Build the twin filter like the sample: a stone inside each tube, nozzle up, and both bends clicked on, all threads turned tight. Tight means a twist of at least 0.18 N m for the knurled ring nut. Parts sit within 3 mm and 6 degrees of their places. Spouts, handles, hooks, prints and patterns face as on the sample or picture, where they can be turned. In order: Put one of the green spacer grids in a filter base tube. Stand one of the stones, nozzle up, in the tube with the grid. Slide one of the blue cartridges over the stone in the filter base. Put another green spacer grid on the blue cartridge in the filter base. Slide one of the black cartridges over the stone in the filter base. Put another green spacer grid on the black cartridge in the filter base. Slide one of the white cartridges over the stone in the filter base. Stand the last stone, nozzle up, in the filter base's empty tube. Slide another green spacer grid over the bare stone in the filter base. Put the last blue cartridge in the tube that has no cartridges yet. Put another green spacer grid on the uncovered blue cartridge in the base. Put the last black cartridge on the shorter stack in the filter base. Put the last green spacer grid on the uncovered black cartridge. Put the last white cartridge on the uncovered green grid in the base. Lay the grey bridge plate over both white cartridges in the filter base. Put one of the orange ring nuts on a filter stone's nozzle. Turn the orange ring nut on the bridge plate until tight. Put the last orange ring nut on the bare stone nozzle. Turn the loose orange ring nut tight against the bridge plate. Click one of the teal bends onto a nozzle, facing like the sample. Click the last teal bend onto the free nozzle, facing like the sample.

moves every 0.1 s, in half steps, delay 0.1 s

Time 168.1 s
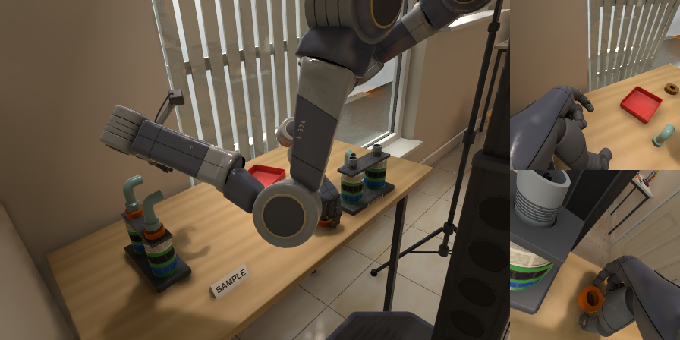C527 R534627425500600500551500414033t515514624i515580625m506543574r490540566l478539560e572545488 L458580422552580531552500414043t515493620i515414620m506457574r490460566l479461560e508567350

Rt500511500i500489500
Rt500512500i500488500
Rt500502500i500498500
Rt501505499i501495499m500500499r500500499l501500499
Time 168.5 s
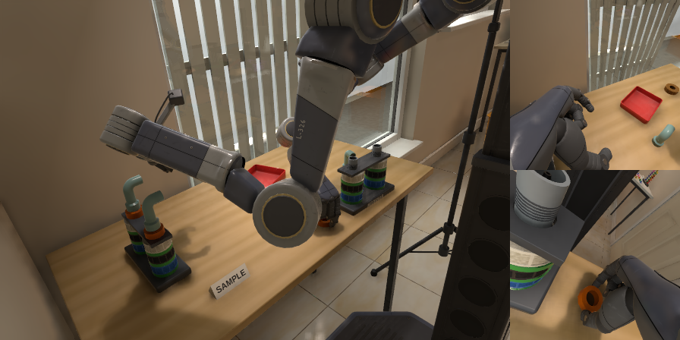C527 R534627424500600500551500414023t515520625i515573626m506543574r490540566l478539560e572545488 L458580422552580531552500414043t515493620i515414620m506457574r490460566l479461560e508567350

Rt501510497i501489497m500500497r500500497l501500497
Rt501514497i501486497
Rm500500497r500500497
Rt501514497i502486497m500500497r500500497l501501497
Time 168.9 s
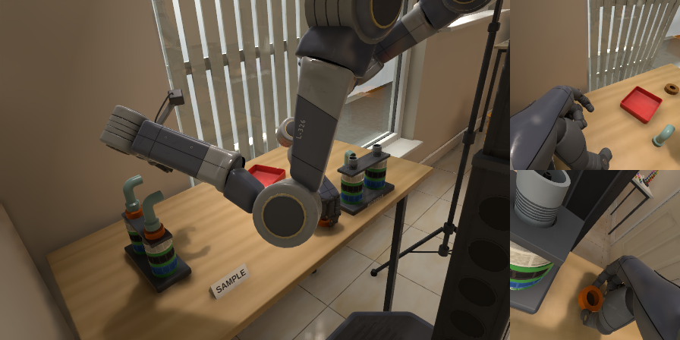C527 R534627425500600500551500414022t515521624i515572625m507543572r490540564l479539557e572545488 L458580422552580531552500414043t515493620i515414620m506457574r490460566l479461560e508567350

Rt500514497m500500497
Rm500500497r500500497
Rm500500497r500500497l500500498
hold
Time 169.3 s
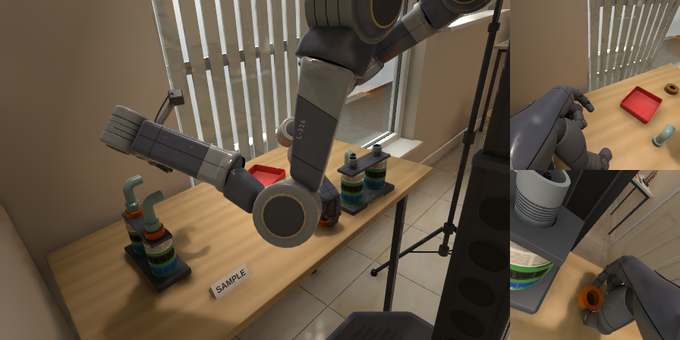C527 R534627425500600500551500414021t515521624i515572625m507543568r490540561l479540555e572545488 L458580422552580531552500414043t515493620i515414620m506457574r490460566l479461560e508567350

Rm500500497r500501497l500500498
R504500502
hold
R504498500m500501498r499501499l500501499
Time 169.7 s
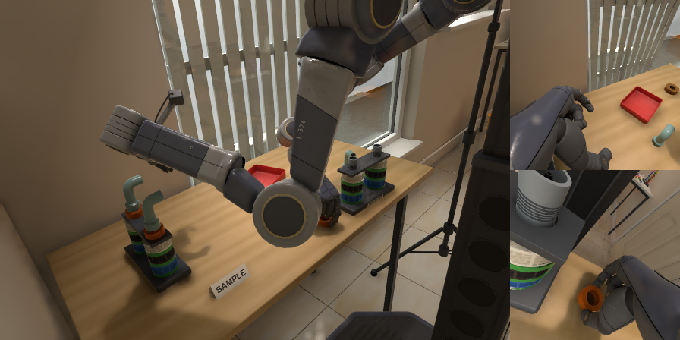C527 R535627425500600500551500414021t515521624i515572625m507543565r491541557l479540552e572545488 L458580422552580531552500414043t515493620i515414620m506457574r490460566l479461560e508567350

hold
hold
R502492501m500501499r500502499l500501499
R504480502
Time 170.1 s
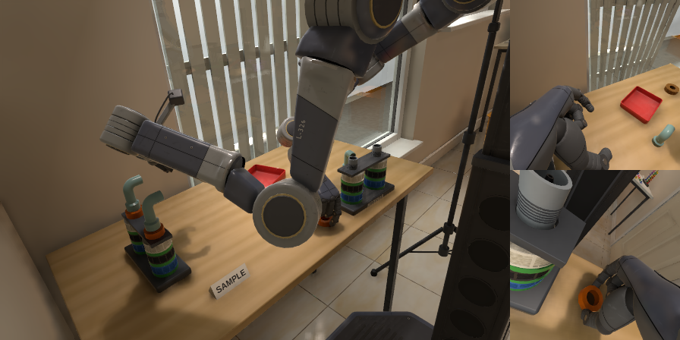C527 R535627425500600500551500414022t515521624i515572625m507544563r490541557l478541552e572545489 L458580422552580531552500414043t515493620i515414620m506457574r490460566l479461560e508567350

R507462503
R512446507e505474528
R518428514e510464537
R524414519e518460543
